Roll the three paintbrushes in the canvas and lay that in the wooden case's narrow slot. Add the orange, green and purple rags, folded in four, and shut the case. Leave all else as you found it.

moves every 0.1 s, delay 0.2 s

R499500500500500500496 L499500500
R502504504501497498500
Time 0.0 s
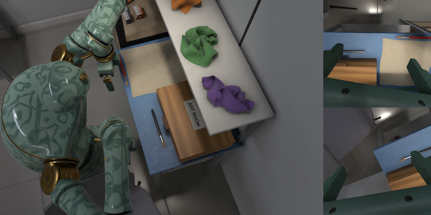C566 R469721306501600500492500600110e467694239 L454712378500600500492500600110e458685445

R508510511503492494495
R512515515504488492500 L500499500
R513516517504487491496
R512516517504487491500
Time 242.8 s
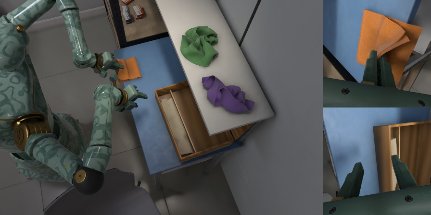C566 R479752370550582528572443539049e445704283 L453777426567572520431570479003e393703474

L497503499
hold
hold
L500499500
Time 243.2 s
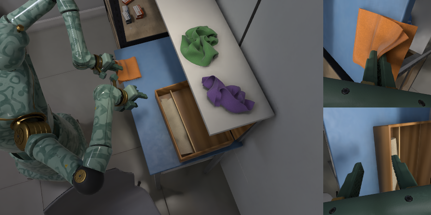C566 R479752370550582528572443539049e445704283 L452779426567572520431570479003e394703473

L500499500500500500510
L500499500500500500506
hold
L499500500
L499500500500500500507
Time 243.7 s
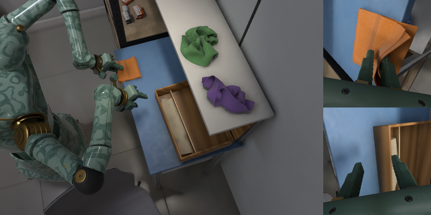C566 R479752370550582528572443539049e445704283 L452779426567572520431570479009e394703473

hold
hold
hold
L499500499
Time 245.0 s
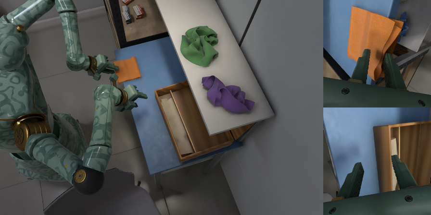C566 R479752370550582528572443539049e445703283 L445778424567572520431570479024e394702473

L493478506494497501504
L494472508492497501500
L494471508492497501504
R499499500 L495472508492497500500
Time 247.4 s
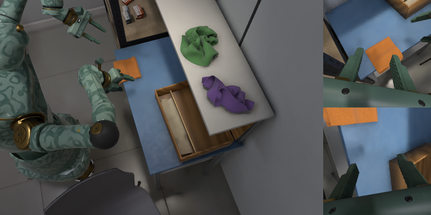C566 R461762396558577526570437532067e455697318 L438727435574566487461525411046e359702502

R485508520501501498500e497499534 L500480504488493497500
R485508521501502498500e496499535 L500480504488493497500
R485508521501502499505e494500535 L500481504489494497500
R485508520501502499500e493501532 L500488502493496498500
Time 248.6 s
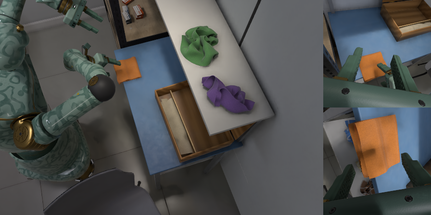C566 R444772422565572523568431525080e449700359 L438714438580557482478500403049e355703504

hold
R507508502500500500503
R515516505500500500507
R518521506
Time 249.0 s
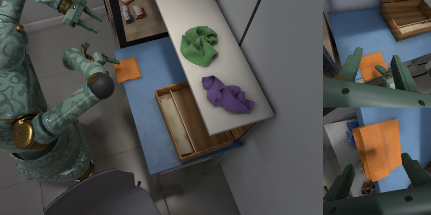C566 R443773423565572524568431525080e448701361 L438714438580557482478500403049e355703504

R518520506500500500503e503512502
R518520506
R516517506
R510507504
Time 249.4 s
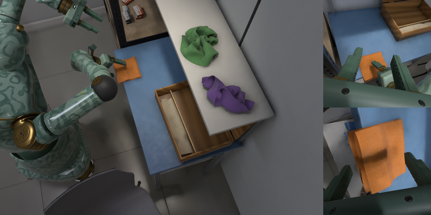C566 R450781425565572523568431525090e450706361 L438714438580557482478500403049e355703504

R504495502
R500488500
R500487500
R500487500
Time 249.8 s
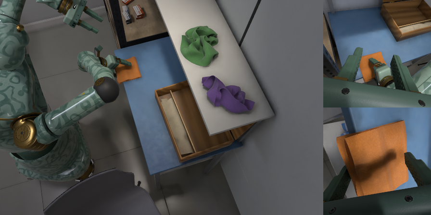C566 R455784427565572523568431525090e451709361 L438715438580557482478500403049e355703504

R500488500
R500487500
R500488500
R500493499
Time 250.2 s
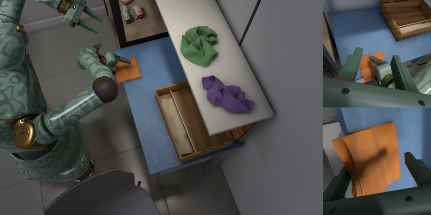C566 R455779427565572523568431525090e451706359 L438714438580557482478500403049e355703504

R500497499
hold
hold
R498501499501500499487
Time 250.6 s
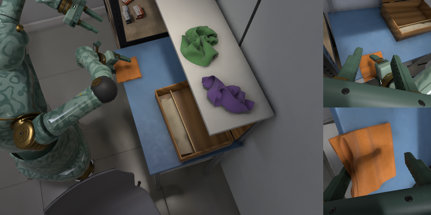C566 R455776427565572523568431525090e450704358 L438714438580557482478500403049e355703504

R497502499501500499474
R496503498500500500500
R495504498500500500488
R495504498500500500500
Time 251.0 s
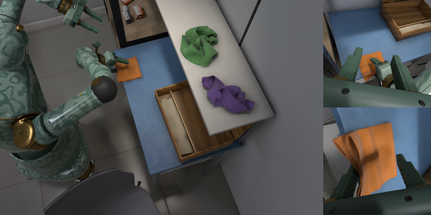C566 R454777427566572524567430524064e450704359 L438714438580557482478500403049e355703504

R495503498500500500487
R496503498
R496504498500500500487
R496504499
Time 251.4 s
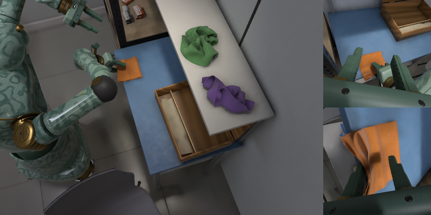C566 R453778426565572524568430524039e450705360 L438714438580557482478500403049e355703504

R495503499500500500487
R495503498
R495503497500500500487
R496504498
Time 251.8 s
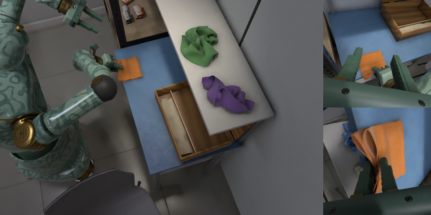C566 R451780426565572524567430524013e450705361 L438714438580557482478500403049e355703504

R496503498
R497502499
hold
hold
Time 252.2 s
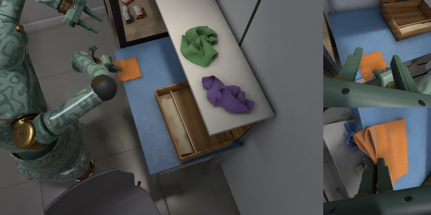C566 R450781425566571524567430524004e450706361 L438714438580557482478500403049e355703504

hold
R502492497499500502500
R504484496498500503500
R505479495498500504500
R505478495499500504500
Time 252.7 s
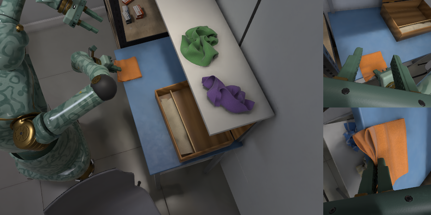C566 R450781425565572524568431524004e450705361 L438715438580557482478500403049e355704504

R505477495499500504500
R505478495499500503500
R505478495499500503500
R505479494499500503500
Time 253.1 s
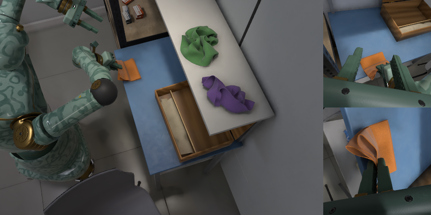C566 R452772423561576522572435526004e451700354 L438714438580557482478500403049e355704504

R509478489
R513479484
R516478481500500499500
R516479481
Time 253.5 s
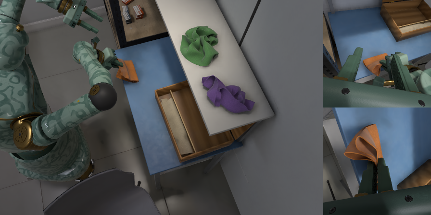C566 R454763420558579521574438527004e452696347 L438714438580557482478500403049e355704504

R515479481500500498500
R515479481
R515479481500501499500
R516479481501501499500
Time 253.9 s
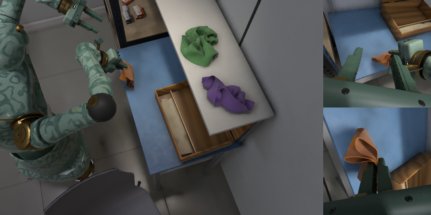C566 R461754412559578522573437527004e452692335 L438714438580557482478500403049e355704504

R519481481501500498500
R523484480501500497500
R525486479501500497500
R525486479501500497500
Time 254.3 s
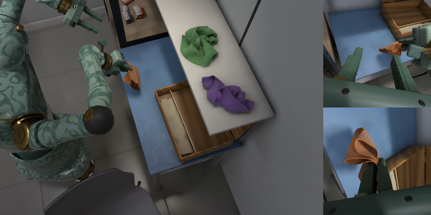C566 R468746404561576523572435526004e452689323 L438714438580557482478500403049e355704504

R525486480501499497500
R525486480501499497500
R525486479501500497500
R525487479501500497500
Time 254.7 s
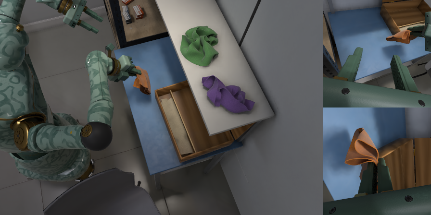C566 R478740396563573524569432526004e451690311 L438714438580557482478500403049e355704504

R526491478501500496500
R527496477501500495500
R529499477502500495500
R529500477502500496500
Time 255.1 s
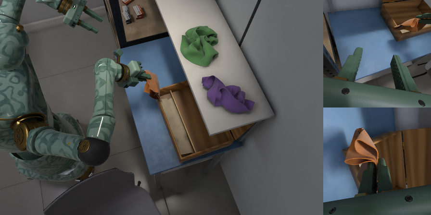C566 R489736387566570526566429525004e449693301 L438714438580557482478500403049e355704504

R529500476502501496500
R528499476501501495500
R528499476501500495500
R528499476502500495500
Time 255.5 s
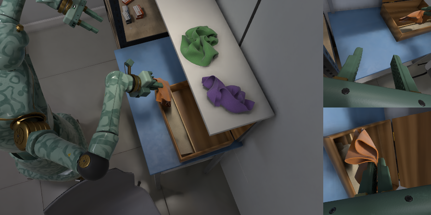C566 R501736377570566527561425523004e448699291 L438714438580557482478500403049e355704504

R528500476502500496500e494511483
R528500477502500496500
R528499477502500495500
R528499476502500495500
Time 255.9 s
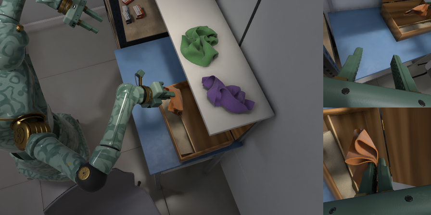C566 R513736367574561528557420522004e446705284 L438714438580557482478500403049e355704504

R528499476502500495500
R528500478501500496500
R527502482
R525504485500501500500
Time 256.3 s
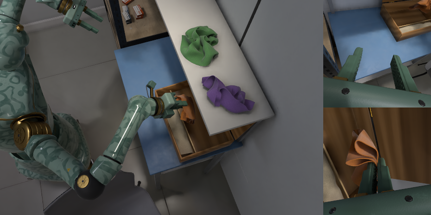C566 R525736357578555530552417520004e444710279 L438714438580557482478500403049e355704504

R525506487500501501500
R525507488
R525507488499500501500
R524506488e506498509
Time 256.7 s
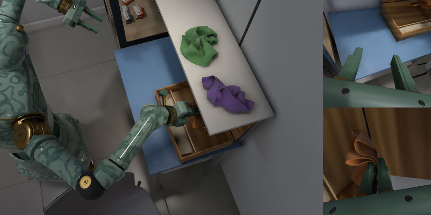C566 R536738350578555530551416519004e445712280 L438714438580557482478500403049e355704504

R525506487500500501500
R523505488500500501500
R514504492
hold
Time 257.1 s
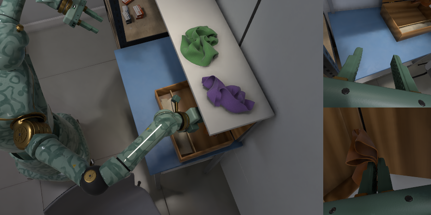C566 R547741345577556530553417520004e448712284 L438714438580557482478500403049e355703504

hold
hold
hold
R500499500
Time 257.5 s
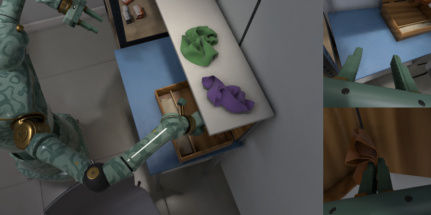C566 R550742343577557529553418520004e449713285 L438714438580557482478500403049e355703504

hold
hold
hold
hold
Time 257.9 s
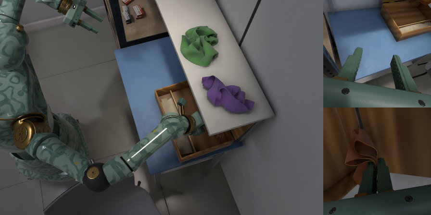C566 R551742343577557529553418520004e449712286 L438714438580557482478500403049e355703504

hold
hold
hold
hold
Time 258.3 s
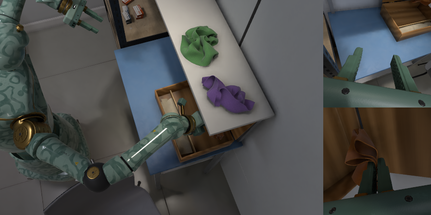C566 R551742343577557529553418520004e449713286 L438714438580557482478500403049e355703504

hold
R501505500499500503500
R502511500497500506500
R502514500497500508500
